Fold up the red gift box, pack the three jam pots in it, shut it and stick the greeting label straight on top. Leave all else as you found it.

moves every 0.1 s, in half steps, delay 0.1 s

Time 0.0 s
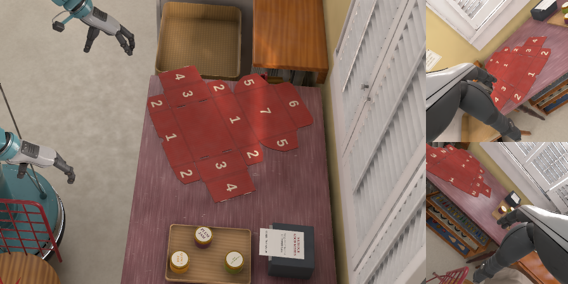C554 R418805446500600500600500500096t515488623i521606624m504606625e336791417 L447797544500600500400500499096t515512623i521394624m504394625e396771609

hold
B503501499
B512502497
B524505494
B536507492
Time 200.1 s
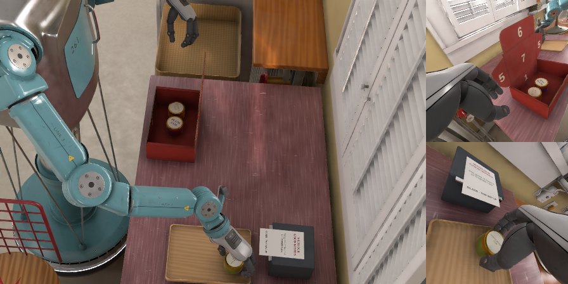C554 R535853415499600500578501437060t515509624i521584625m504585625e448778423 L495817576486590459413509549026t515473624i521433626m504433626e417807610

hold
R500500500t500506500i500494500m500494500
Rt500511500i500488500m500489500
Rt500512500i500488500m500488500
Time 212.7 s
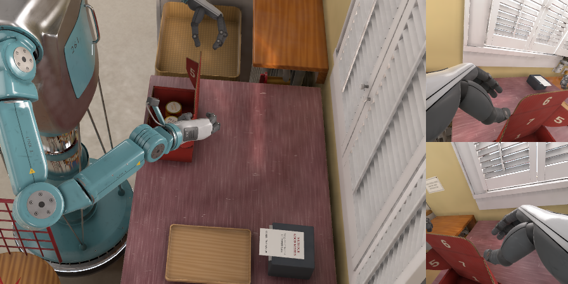C554 R509799490507557582600500491034t515523624i521571626m504571625e427771405 L515799556493558419400500509034t515478624i521429626m504429626e437787639

R488502558t500504500i500494500m500495500 L483500443t500496500i500506500m500506500
R492500550499502498500t500506500i500494500m500495500 L483500449499500498500t500494500i500506500m500505500
R495500533t500506500i500494500m500495500 L488500466t500494500i500506500m500506500
R497500518499500498500t500505500i500494500m500495500 L493500483i500506500m500506500
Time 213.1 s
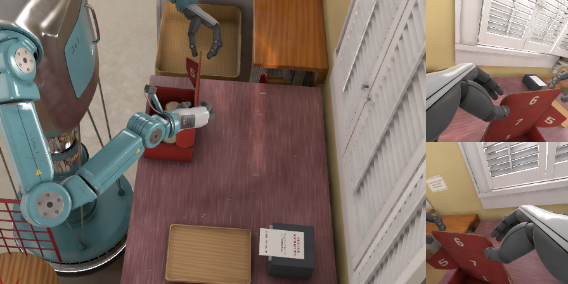C554 R507799501508557582600500491021t515529625i521563626m504565625e429779412 L511799544493557418400501509020t515472625i521437626m504437626e438793633

Rt500505500i500494500m500495500 L498500494t500495500i500506500m500506500
R499500502499500498500t500506500i500494500m500495500 L499500498499500498500t500494500i500506500m500506500
R494502502497500489500i500493500m500495500 L496500499500500487500t500494500i500507500m500506500
R488504502494498473500t500506500i500493500m500495500 L490502501502500470500t500494499i500507499m500506499
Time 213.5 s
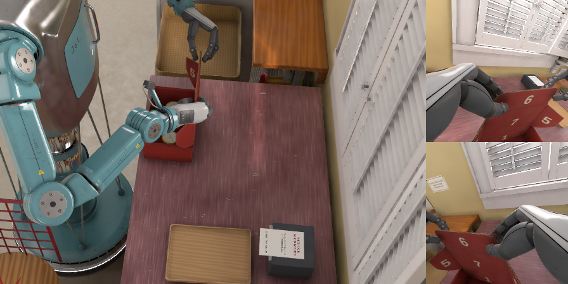C554 R507799502508557581600499491009t515534625i521557626m504559626e429780412 L511799543493557418400501509008t515467625i521443626m504443626e438793632

R480506502486496448500t500506500m500495500 L480508502505502446500t500494499i500505499
R474510504481496429500t500506500i500497499m500495500 L473510500507504427500t500498499m500501499
R475514506478494421500t500506498i499492498m500499499 L471516500509506418500t501489497i499508497m500503499
R476520505476492420500t501517493i499486495m500497497 L475520501511508417500t501480492i498515494m500505497
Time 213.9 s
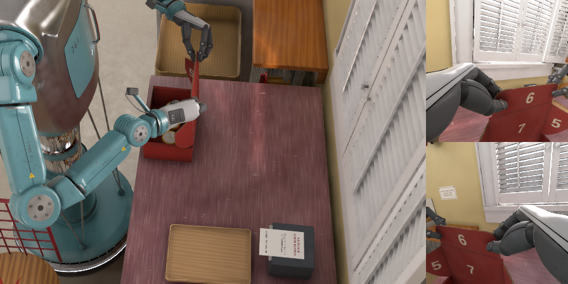C554 R504800502531558576591458496000t516537626i521553626m504552626e414789417 L507800543517558420410542511000t516463625i522447626m504449625e424794634

R482526503473490425500t502526488i498481492m500495496 L484526501512510421500t502475489i498520491m500507496
R487532504472488429500t500526488i498478490m500494497 L487530500514512427500t500477489i498521490
R493536504474488435500m500496498 L492534500513514433500t499478490i499522489m501507496
R497540503478488442500t499523489i497477489 L498538501513514438500
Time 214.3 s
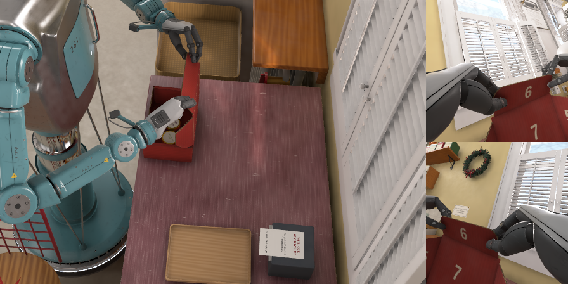C554 R500803503554548570555418513000t518541624i521554627m504551623e402798428 L504803544542547422448582522000t518459623i521446626m503450624e425791638

R502538499483488449500t499523489 L502538501509514445500i498522490
R506536498486486454500e517522541 L506536500506514452500
R512536498488488460500 L511536501504512459500t499476489i498519491
R514532498490490467500t500519492i499484493m500496498 L513532500503510470500t499481493i499515494m500506498
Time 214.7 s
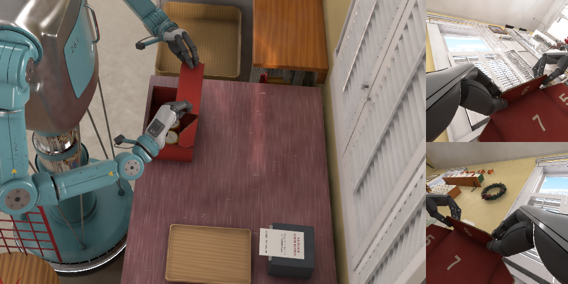C554 R501809503563533570520406527000t516539624i521552626m504552623e405803436 L505809543550532420486595529000t517461624i521448626m504449624e432792635

R504514499496498495500t500507498i500495498m500498499 L504514501503502497500t500493498i499505498m500503499
R494494500503506524500t501500500i499501500m500499500 L494494502503494524500t501500500i499499500m500501500
R487480498507510536500t500499500i497502500m500500499 L489482503501490537500t501500500i499498500m501500500
R488476493507510538500t500501500i499500500m500499500 L490478507499490540500t501499499i500500499m500501499
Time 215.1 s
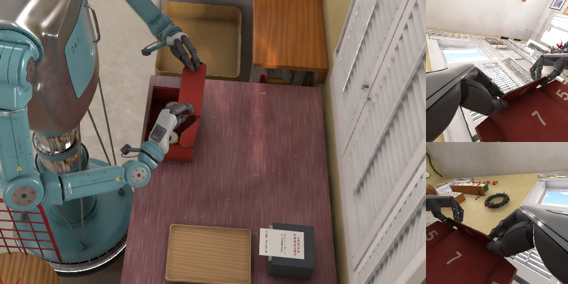C554 R501809503563533570520406527001t516538625i522554626m504553624e403802435 L504809544550533420485595529001t517463625i521446626m504448625e430791636

R489478484508510535500t500500499i499500500m500500499 L493478519499490538500t500499499i500500499m500500499
R490480474510510533500t500497500i499503500m500503500 L494480529498492534500t500503499i499497499m500497499
R490484461509508531500t499490499i499514499m500512500 L498484540497492532500t499510499i500488499m500488500
R492488454509506529500t499498500i499505498m500505501 L502488548497494530500t498505500i500493500m500495501
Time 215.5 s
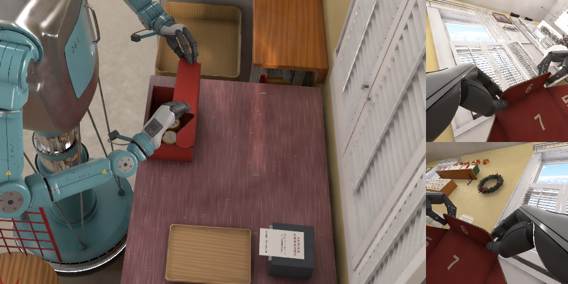C554 R498805499558544568545413519005t517536625i521557627m504555623e398796426 L503805548545544423459588526004t517464624i521444625m504446624e424786642

R500494450505500530500t499495500i500505499m500507502 L507494550501500531500t498507500i500493500m500493501
R506498452500494534500t499492500i500506499m500509501 L514500546506506534500t499509501i500492501m500491501
R512504463494488535500t499486500i500512500m500515501 L519506534510512533500t499514500i500488500m500485500
R517510472491484534500t500483500i500516500m500517500 L521510523514516531500t500517500i500484500m500483500e564432531
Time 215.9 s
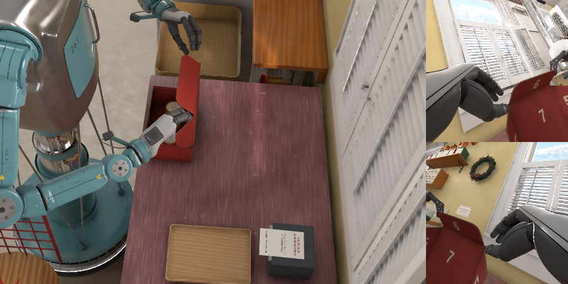C554 R498804489545555570564425518024t515528625i521566625m504566625e404783411 L504804558532555423440575529026t516474624i521432626m504434625e430773652

R518512476490482530500t500486500i500514500m500514500 L523512520515518529500t500513500i500487500m500486500e567432522
R518510478490482530500e571424460 L520512519515518529500t500507500e567432515
R517512480490484528500 L520512517514516527500
R516512483490484528500 L521512513514516525500
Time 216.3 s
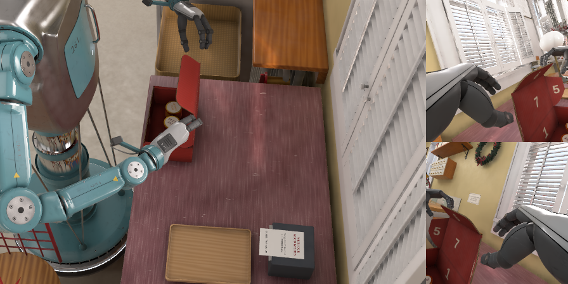C554 R500807484522568570576443532055t515512625i521582625m504582625e419767401 L507808562510568427431557544055t515489624i521418626m504418625e443760655

R516512485491482526500e560448492 L520510511514518525500e554458492
R519512486491482526500e555462502 L520512511516518525500e548470487
R516512489490486524500e545476505 L516512510513516521500e540480486
R508506493494492514500 L508506506508508512500e522492491
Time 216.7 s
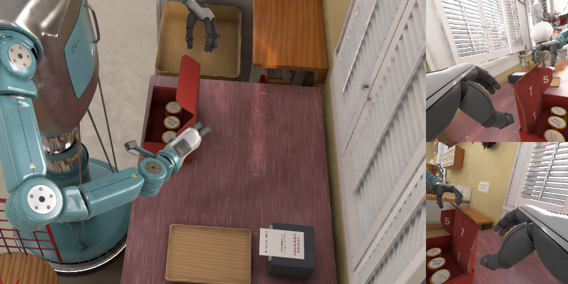C554 R503810481500575566580460545057t515511625i521583625m504583625e430759401 L511810565489575435429540558056t515489624i521417626m504418625e454753653

Le508496498
hold
hold
R509506522 L502506479501500502500
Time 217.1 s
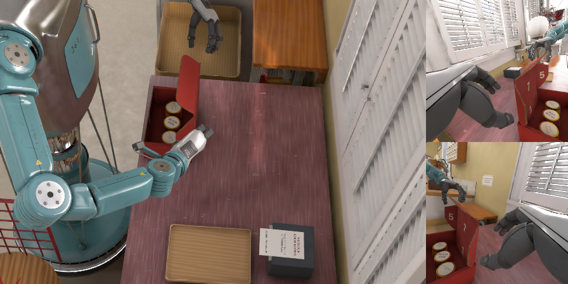C554 R503811480496576565581464547057t515511625i521583625m504583625e431758401 L511811565485576437429536560056t515489624i521417626m504418625e454753652

R516512545498500501500 L504514457
R515514556 L503516447502500501500
R510514555499500502500 L499514448502498501500
R497510553 L489510449
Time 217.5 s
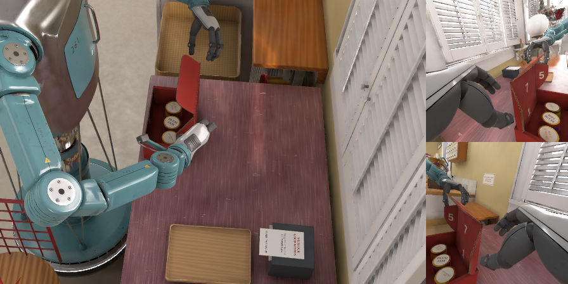C554 R506813489495576564581465547057t515511625i521583625m504583625e439760405 L512813557484576437428534561056t515489624i521417626m504418625e460755648

R488504552 L482506453
R485502546 L479502458
R486502538501498498500 L479502465498502499500
R484504530504496493500 L479504473494504493500
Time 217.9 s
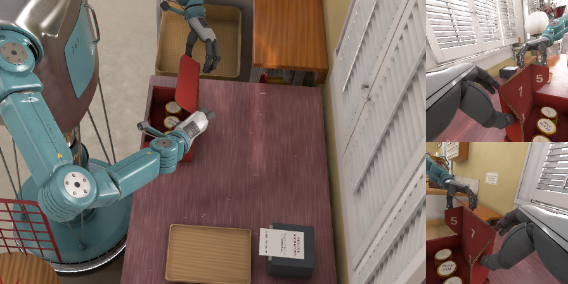C554 R504814498495576564581466548057t514511625i521583625m504583625e443759407 L508815549484576438428534560057t515489624i521417626m504418625e463756646

R480510523506496486500 L478508482492504488500
R471516515510494476500t502501500 L470514492487506479500
R463522509512490469500 L462520499483510472500
R457530503514486464500 L457530504479514466500
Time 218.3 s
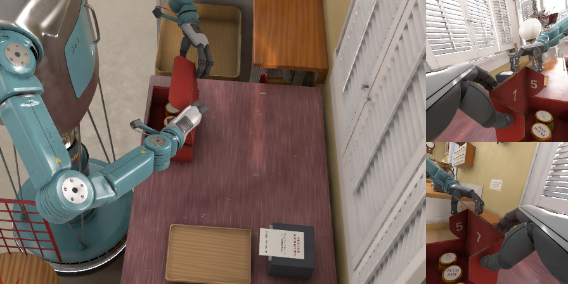C554 R499817503501573568573453549058t514510624i521583625m504583625e434773409 L503817544489573433436546561057t514490624i521417626m504418625e454768646

R458534498516484462500 L458536506479516465500t502499501
R459542496515480460500t501501500 L461542510478520463500
R463546496515476458500 L463544509478524463500
R465548496515472460500 L467548508478528463500t501498500i500502499
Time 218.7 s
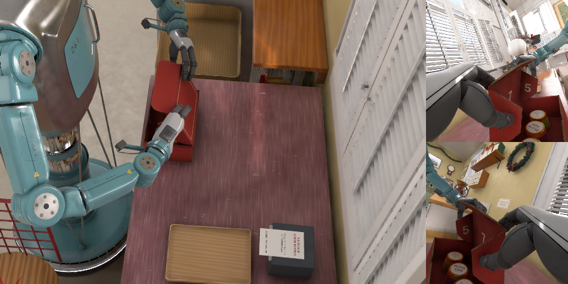C554 R491824503511564576550431552058t516511624i521584625m504583625e419790419 L495823546498564423459569559058t516490625i521416626m504418625e442783642

R470546497513470461500i500498501 L471548509481530464500t500498500i500501500m500501500
R480532498508478472500 L481534506488522474500t499494499i500504500m500502500
R492514500i501498500
R498504501t499501500 L498504499t499494500i500505500m500503500
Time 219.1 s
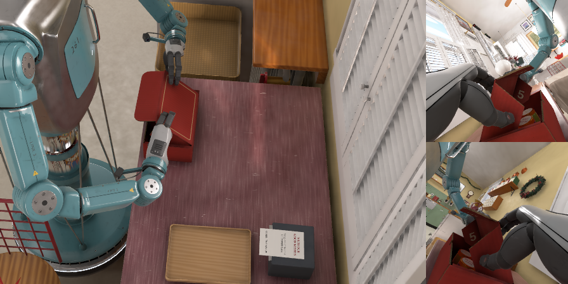C554 R486831503511555582524418552058t516511624i521583626m504583625e419795425 L490831547497555417485582555055t516487625i521416625m504419625e442789635

Lt500495500i500505500m500503500
Ri500498500 Lt500496500
R500500500 L500500500t500497500
R499498498t499499500i500501500m501502500 Lt500499500i500503500
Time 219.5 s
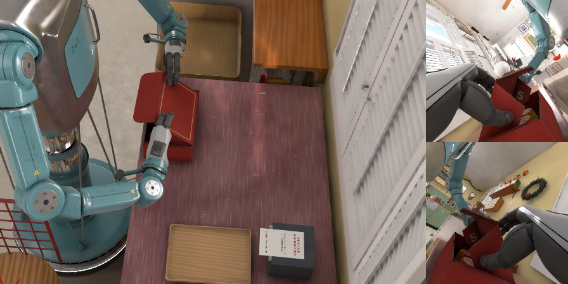C554 R486831503511556582524418552057t516511624i521583625m504583625e419795425 L489831547497556417485582555051t515486625i521418626m504422625e442789635

R503480482497508505500t499493500i500507500m501507500 Li500502500
R506456465494520514500t499487500i500513500m500511500 Lm500499500
R503448470489538526500i500510500 Lt501500500
R499456490487556539500t500494500 Li500502500
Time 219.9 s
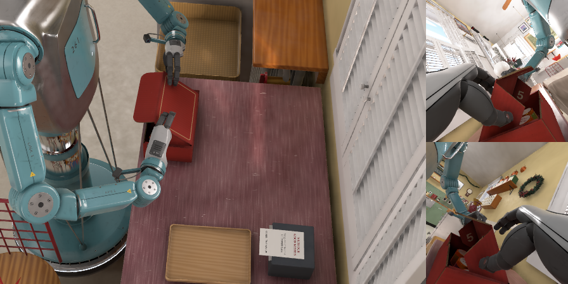C554 R487825498515559579535422552075t514502625i521592626m504591625e413789417 L489831547497556417485582555051t515486625i521417626m504422625e442789635

R497464505486562544500t501499500
R498466507485562542500t501501500
R502466506487562539500e543436456
R502468501487564541500e552460480
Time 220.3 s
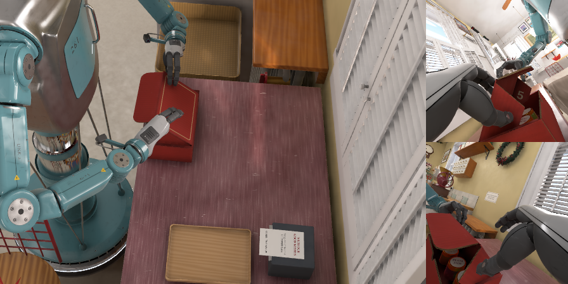C554 R487818499526573563576444534080t515499624i521594626m504594625e414776406 L489831547497556417485582555052t515486625i521417626m504421625e442789636

R501472502484562544500e555498509
R498474509480558544500e563532537
R498478515477552542500t500498500i500502500m500503500
R498488530472534540500t500496500i500504500m500504500
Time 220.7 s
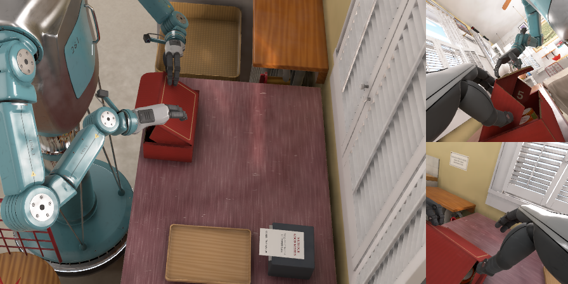C554 R487813499525586545595470504080t515499624i521594626m504594625e423777408 L489831547497556417485582556052t515486625i521417626m504421625e442789636

R497500547467510535500
R495514568461480529500
R494526585457456523500t500502500i500498500m500497500
R492534586460448520500t500505500i500495500m500496500e587492595
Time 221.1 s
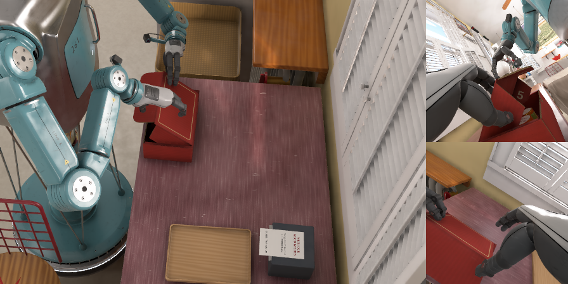C554 R485813508505597522600495500088t515495624i522598625m504598625e443786427 L489831547497556417485582556052t515486625i521417626m504421625e442789636

R491536574466450521500
R494532548476462524500t500508501i499496501m500497501
R494526523485476525500t500501500i500499500m500499500 L501498502i500501500
R498514507494490516500 L514484519505494503500
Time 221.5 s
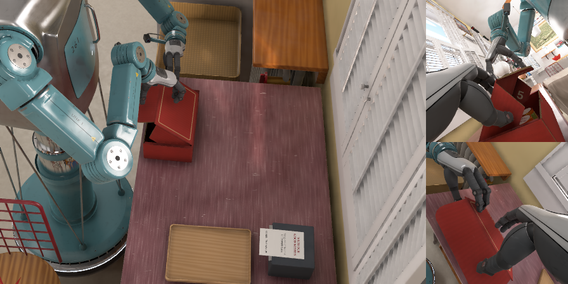C554 R482821522483598493592518534076t515502625i521593626m504593625e458784446 L489831547497556417485582556052t515486625i521417626m504421625e442788636

L530468537513486509500t500501500i500499500
L540470530527470521500t500502500i500498500m500498500
R500502500500500500500i500501500 L542482508540458530500t499508500i500492500m500491500
L534492496538460528500t499513500i500487500m500486500
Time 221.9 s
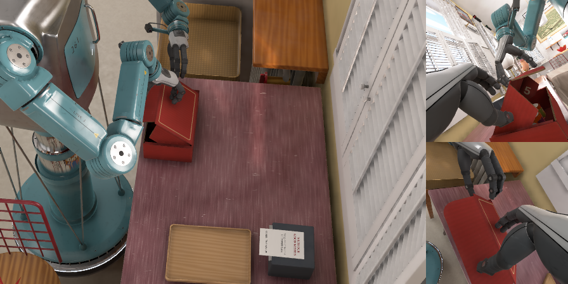C554 R482822523479597492590523537078t515501625i521593626m504593625e459784446 L496827552502567426468570563054t516488625i521416626m504420625e442778645

R499500498 L525494494529470520500t500512500m500487500
L520496496524476516500i500496500
L520496496521476515500
L521496494519476515500
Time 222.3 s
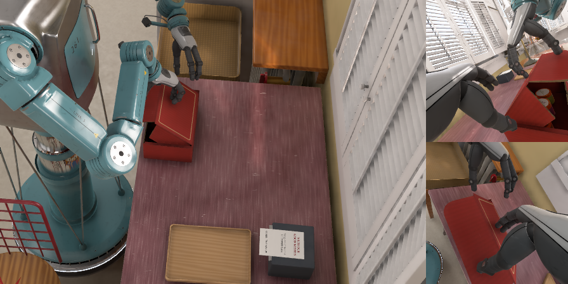C554 R482822522479597491590523537078t515501625i521594626m504593625e459784446 L501826552505582443444549566080t515500625i521405626m504406625e451768648

L522496496521478515500
L522496497523478514500e568436484
Ri500499499 L522498497524478516500e556450479
L520502496524478518500
